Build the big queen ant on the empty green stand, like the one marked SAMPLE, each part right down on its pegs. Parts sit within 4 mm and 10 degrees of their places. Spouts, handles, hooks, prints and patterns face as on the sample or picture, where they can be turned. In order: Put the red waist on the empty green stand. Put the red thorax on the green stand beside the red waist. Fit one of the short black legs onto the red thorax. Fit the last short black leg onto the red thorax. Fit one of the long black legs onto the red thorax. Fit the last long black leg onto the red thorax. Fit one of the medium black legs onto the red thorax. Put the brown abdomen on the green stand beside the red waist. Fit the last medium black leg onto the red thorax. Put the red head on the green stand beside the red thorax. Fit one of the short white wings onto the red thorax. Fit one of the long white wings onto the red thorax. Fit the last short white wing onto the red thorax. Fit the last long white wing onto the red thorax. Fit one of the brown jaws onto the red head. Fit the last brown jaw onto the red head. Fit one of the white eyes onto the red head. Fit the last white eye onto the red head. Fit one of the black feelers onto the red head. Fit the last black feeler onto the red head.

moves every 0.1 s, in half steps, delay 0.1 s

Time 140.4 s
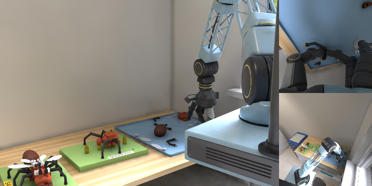C513 R572632648503599512472489595004t500484657i530606671m500511659r470602672e588465582

R431494474510530487500i500494503r500495502e389494475
R434496475510528487500e394496472
R433494477512528489500e400500470
R432494476514530489500i500497501e403502467
R427494472516532488500e405506466
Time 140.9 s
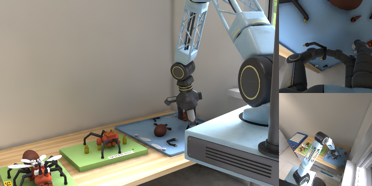C513 R555631642517597519496482598004t500484657i530597675m500511659r470595676e561463576

R420494470516532488500e410510467
R417494469519534488500e418514471
R414494469522536489500e428518477
R410494467524536489500e437522482
R405496466526538488500e443530490
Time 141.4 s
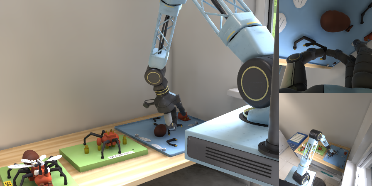C513 R536629635533591525523466591004t500484657i530595676m500511659r470595676e540465569

R399494465529538488500e433536487
R405496466530536490500e414540472
R421500471526528491500e410536460
R443506478518520494500
R464510485513514498500
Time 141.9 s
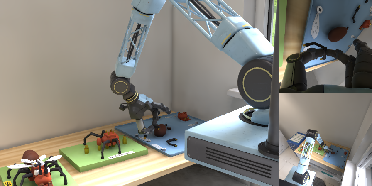C513 R513628627550580533544444570004t500484657i530595676m500511659r470595676e521473563

R480512493509508498500
R489514496
R497512500
R501506502500500500500
hold
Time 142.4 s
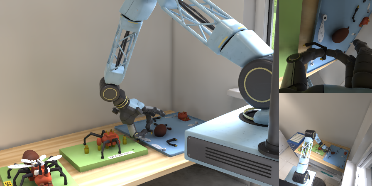C513 R507631625554577534548439563004t500484657i530595676m500511659r470595676e514478561

hold
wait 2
R491500492495504514500
R482498483491508524500
R484488479485514536500
R488484477481516542500
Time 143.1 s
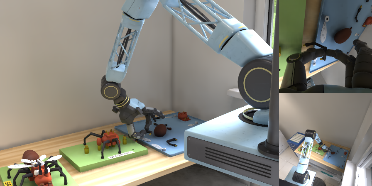C513 R505631624548582531554444563004t500484657i530595676m500511659r470595676e517476562

R490480477479516546500
R488482477478516547500
R486488478478514544500
R486492481479512538500t500505497m500494498e585480534
R490496487485508524500
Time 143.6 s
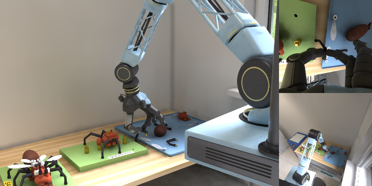C513 R501627618518598512577479561004t500484658i530595676m500511659r470595676e540465568

R496498495
hold
hold
R509484506
R513470510502502499500
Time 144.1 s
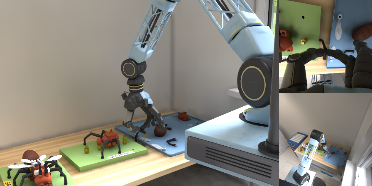C513 R500627616508600505580491559004t500485658i530595676m500511660r470595676e546463571

R496462508504514495500
R470468500504528489500e462496473
R446480495508542484500e438512474
R436490495513550480500e417524472
R432496496517554480500
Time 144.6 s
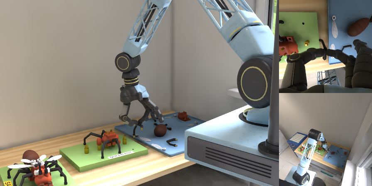C513 R496620617515599506589484543004t500485658i530595676m500511660r470595676e542462566

R428496497520554480500
R431498494523552480500
R435500496524550482500
R442504496522544483500
R455506496518534487500e426546465
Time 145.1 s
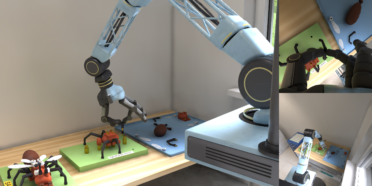C513 R479619616535593510594465494004t500485658i530595676m500511660r470595676e517472557

R469508498514524492500e439538465
R479510498511516494500e453530470
R487512500506510495500e466524478
R493514500e475518484
R497510500e486510488
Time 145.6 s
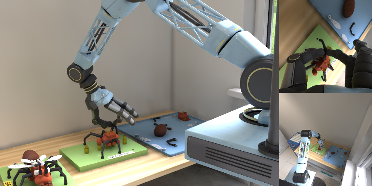C513 R471621616545588512587460471004t500485658i530595676m500511660r470595676e502481550

hold
hold
hold
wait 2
R501504502504498505500
R500506503505496506500e497490482
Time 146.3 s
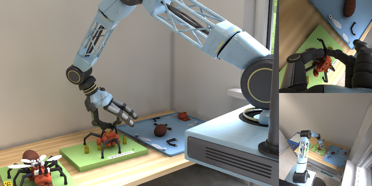C513 R471622616545588512587460470004t500485658i530595676m500511660r470595676e501483549

R500508503504496505500e490496480
R498508501e487504482
R501510502e488508487
R500508500e488508487
R500506500e488506487
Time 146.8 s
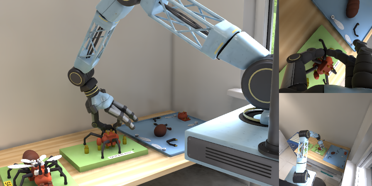C513 R471625617542589515588463471004t500485658i530595676m500511660r470595676e498483545

Re488506487
hold
hold
Rt500505497m500492496
R502504499t500507496i500501500m500489494e494502492
R502506499503500500500e486506485
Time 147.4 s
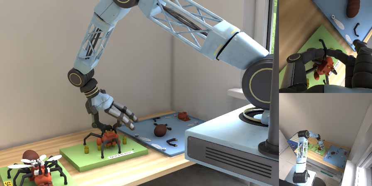C513 R471625617542589515588463471004t500485657i530595676m500512660r470595676e496484543

R502510499t500508495i500499500m500488493e484510482
R499512498503500500500i500499500e484512482
R502514499e484514485
R500516497e483514488
R500514497e487512492
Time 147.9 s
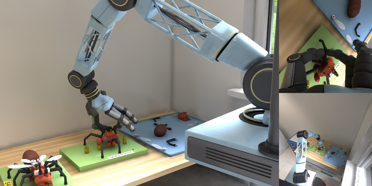C513 R471627617542589516588464471003t500485657i530595676m500512660r470595676e493486539

R500510500
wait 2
R502504499t500505498m500491497
R502502499t500501500m500498500e492506489
R500502500t500499500m500501500e488508484
R500498500e488508484
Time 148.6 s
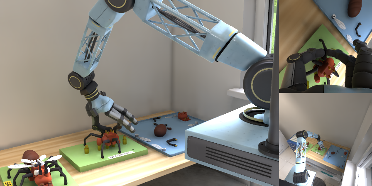C513 R471627616542589516588464471003t500485657i530595676m500512660r470595676e491486537

R497488500t500498500m500501500
R493476498m500501500
R492470496t500496500m500504500
R496472498i500514493m500504500r500514493
R500482500i500520489r500517491
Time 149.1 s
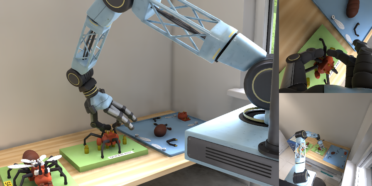C513 R470624616542589517588464471008t500483657i530595676m500514660r470595676e490485534

Rt500498501i500522486r500517490
Ri500516489r500516489
Ri500511491r500513490
R500498500i500507494m500501500r500510492
R500486500
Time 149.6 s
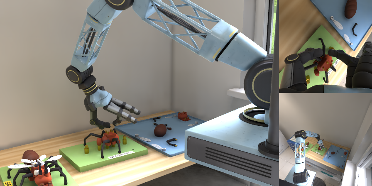C513 R470621616542589516588463471014t500480658i530622660m500517660r470619662e491484533

R500474500i500505496
R502470499
R502474499r500501499
R500486500i500501498
R500494500
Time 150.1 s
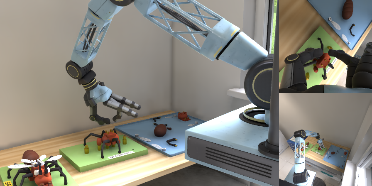C513 R470616616542589517588464471015t500480658i530624657m500518660r470624657e493481532

hold
hold
Ri500500501
hold
Ri500500501
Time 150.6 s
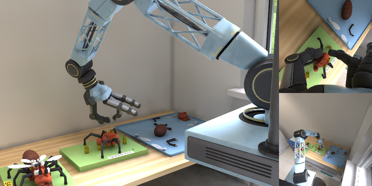C513 R470615616542589516588463471015t500480658i530625656m500518660r470625657e493481532

hold
Rm500500501
Rt500492508m500508508
Rt500472519i500501499m500531519
Rt500444520m500550519
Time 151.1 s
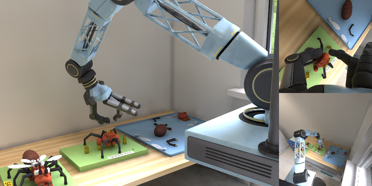C513 R470615616542589516588463471022t500477662i530623658m500522665r470625657e493481532

Rt500441512m500557510
Rt500454501i500502498m500540501
Rt500473496m500526497
Rt500486497
hold
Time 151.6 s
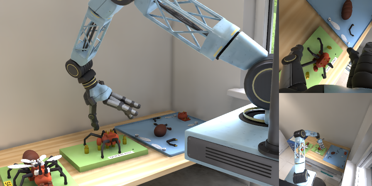C513 R470615616542589516588463471152t500411677i530623659m500587679r470625657e493481532

R500498500t500500499i500502498m500498499
R501490502t500505500m500494500
R505480504t500508499m500491500
R517480510500502503500t500510499m500490500
R529486518498502507500t500510499m500490500
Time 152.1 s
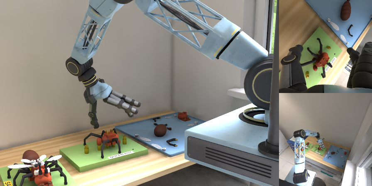C513 R470613616542589517588464471145t500414677i530622660m500582678r470625657e493479531

R544498529496502511500t500509500m500490500
R554504535494500512500t500507500m500489500
R562512539494502512500t500506500m500489500e546476548
R563516541495502514500t500506500m500489500
R567518543494502515500t500507500m500489500
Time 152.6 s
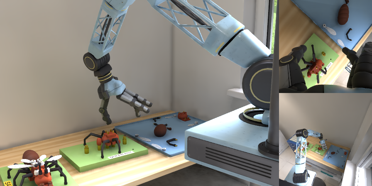C513 R483614624534593512591471470116t500426676i530622660m500566678r470625657e502474539

R568518541494502515500t500508500m500489500
R567516543494502515500t500508500m500489500
R566516541494502515500t500509500m500489500
R564516542495502516500t500509500m500488500
R564520542495502516500t500509500m500495500
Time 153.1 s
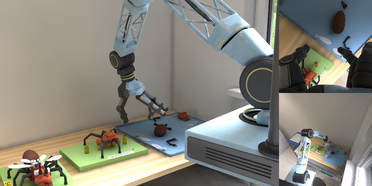C513 R499618634522597507594481470090t500436676i530622660m500550678r470625657e515470552

R567518543494502515500t500509500m500495500
R564516539495502514500t500509500e567498560
R558516537495502514500t500509500
R548516531496500511500t500510500
R539514526496500508500t500500499m500496499r500499501
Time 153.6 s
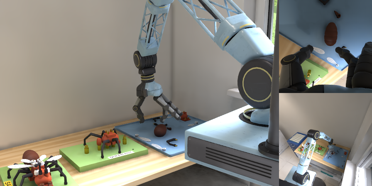C513 R515623644510600502595492469072t500449677i530622660m500543678r470625657e531469567

R530512520496500508500t500504499i500500499m500490498r500496504
R526512515498502507500i500503497m500500499r500501500
R522512513t500502500m500500501r500501499
R514512509500500503500t500503500i500505496m500505501
R509510506500500503500i500505496
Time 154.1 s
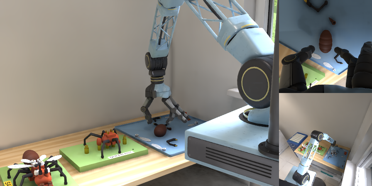C513 R522626649505600500595496469064t500453676i530621661m500540678r470623658e539471574

R508510504i500504496r500503497
R504510502r500503497
R500508500i500502498
R500506500i500504496
hold
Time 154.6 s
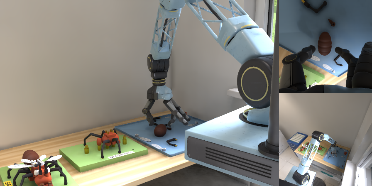C513 R523629649504600500595497469064t500454676i530622660m500542678r470622659e540472576

Ri500504496
R500500500
Ri500503498
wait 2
R500516500498500501500
R498532501
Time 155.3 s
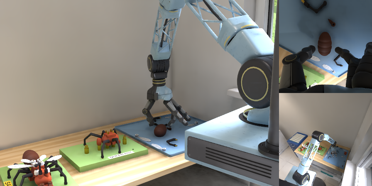C513 R523629649504600500595497469064t500455676i530624657m500542678r470622659e540473576

R498540501
R500534500
R500520497
hold
hold
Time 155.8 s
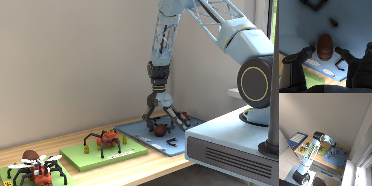C513 R523637650503600499595497469064t500455676i530624657m500542678r470622659e539478580

R500498500t500502500m500498500r500503497
Rt500505500m500495500
hold
Rt500505500m500495500r500503497
Rt500505500m500495500
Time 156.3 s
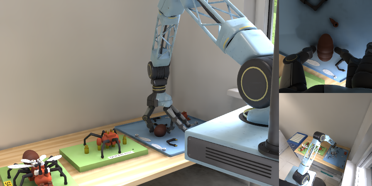C513 R523637650503600499595497469058t500458676i530625657m500539678r470622660e539478580

Rt500505500m500495500
Rt500501500m500499500
Rt500510498i500497503m500484496r500502498
Rt500520494i500493506m500469489r500498501
Rt500529491i500493506m500458483r500495504
Rt500528491i500492506r500493505
Rt500529491i500492506m500459483r500495504
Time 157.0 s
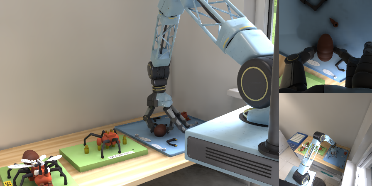C513 R523637650503600499595497469049t500462675i530619662m500534677r470616665e539478580

Ri500492506r500497502
Rt500528491i500492505r500499500
Ri500492505m500458483
R500496500i500492505r500501499
R500478500i500492505
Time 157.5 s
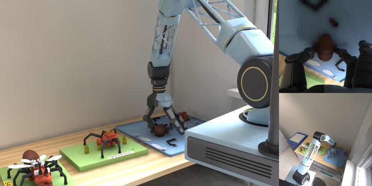C513 R523637650503600499595497469048t500463675i530608670m500534677r470604672e539478580

R498458497500496500500i500492504
R478448481500480500500
R453452460498458501500e508460471
R426458441498436501500i500496501e505460466
R415460429500422503500
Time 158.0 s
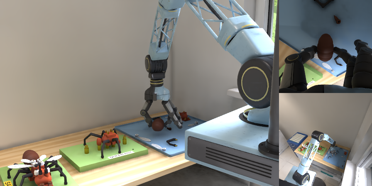C513 R518628646503600499598497483048t500463675i530598675m500534677r470603673e540471575

R406464421500414503500
R406464421498414501500
R404464422498414501500
R404464422498414501500
R406462421500414503500e499480476
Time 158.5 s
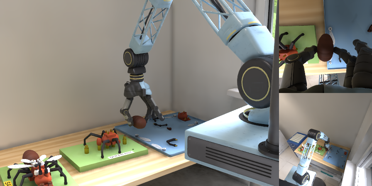C513 R495619627501600501584498554048t500463675i530594676m500534677r470603673e539462565

R406464421500416503500e500484480
R406464421500416500500e496488481
R404464422500414500500
R404464422500414500500
R407466422501416502500
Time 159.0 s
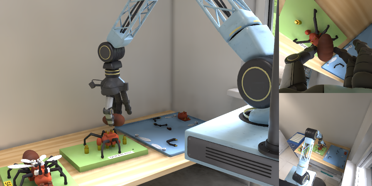C513 R470609607500600502523498597048t500463675i530594676m500534677r470603673e537458559

R410472423501418502500
R416484428500424500500
R435520446500440500500
R455554464500460500500e466540521
R477568482500480500500
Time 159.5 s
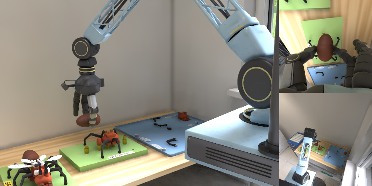C513 R448605589498600503456497590048t500463675i530594676m500534677r470603673e531460557

R492562493
R500546497501498502500
R502532499
R501522502
R501516502
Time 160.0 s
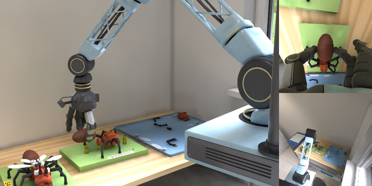C513 R445619586498600503447496585048t500463675i530594676m500534677r470603673e525468560

R500508500
hold
hold
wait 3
R504500499
R504504499
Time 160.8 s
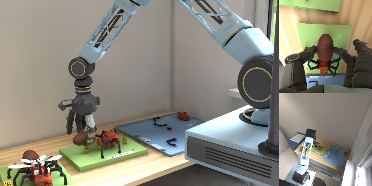C513 R445621586498600503447496585048t500463675i530594676m500534677r470603673e524469561

R504508499
R502510499
R500512500
R500512500
R500512500
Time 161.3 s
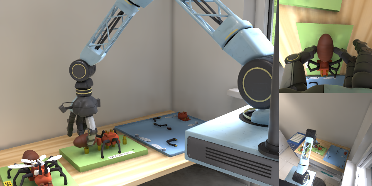C513 R446624586498600503447496585048t500463675i530594676m500534677r470603673e523470561

R500514500
R500516500
R500518500
R500514500
R500510500
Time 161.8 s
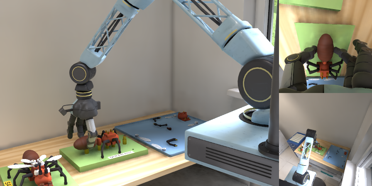C513 R446626586498600503447496585048t500463675i530594676m500534677r470603673e522471561

R500500500
hold
hold
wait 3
R500500500t500523494m500466488r500505497
Rt500509498m500486497r500502499
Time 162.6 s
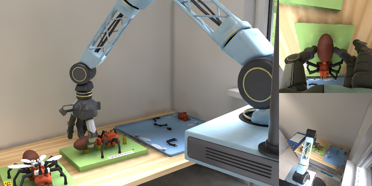C513 R446626586498600503447496585048t500463675i530594676m500534677r470603673e522471561

R500498500t500499500m500500501r500501500
R500494500m500501500
R500478500t500499500r500499501
R500460500m500500499r500498501
R500448500t500498500i500504498m500503500r500502499
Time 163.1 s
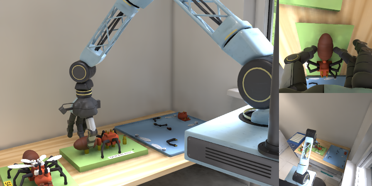C513 R446623586498600503447496585052t500461675i530594676m500536678r470604673e522470561

R500454500499502498500t500496500i500516492m500505500r500509494
R500470500i500520489m500505500r500513492
Ri500516490r500516488
Ri500515489r500509493
hold
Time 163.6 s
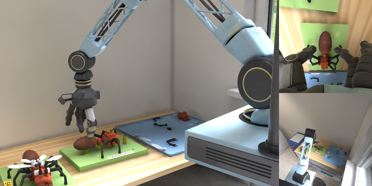C513 R446616586498600503448497585060t500458675i530613665m500541678r470613666e526466559

Ri500509493r500505496
Rr500505496
Rt500499501i500503498r500505496
Rt500492503m500507502r500505496
Rt500476505m500523504r500505496
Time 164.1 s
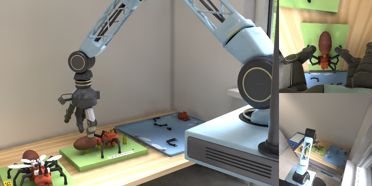C513 R446616586499600503448497585061t500457676i530625657m500541678r470618663e526466559

Rt500461503m500537503r500505496
Rt500458498m500537499r500505495
Rt500472496m500529496
Rt500486496
Rt500492497
